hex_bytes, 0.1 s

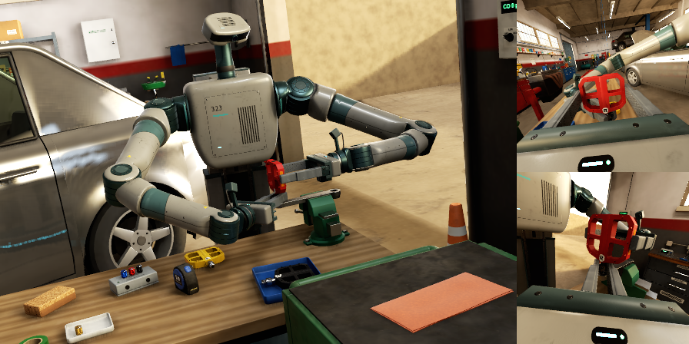R 1 438 1560, 56 0 83, 83 0 -56, 17. L 3 374 1557, -95 0 -32, -32 0 95, 99. Base. Camera 1398, -3 22 97, 99 13 0

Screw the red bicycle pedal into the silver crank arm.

7FC7FF80263A80D7E9FF38018018048008008004D1800800800
